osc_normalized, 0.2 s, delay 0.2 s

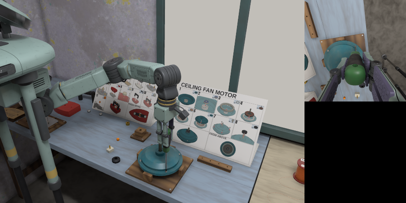R 311 -583 999, 0 0 -100, -99 16 0, 31. Base. Camera -385 -944 1569, 76 46 -47, 51 -86 -2

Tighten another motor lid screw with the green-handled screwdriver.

[0.000, 0.000, 0.000, -0.010, -0.001, -0.698, 0.63, 0.000, 0.000, 0.000]
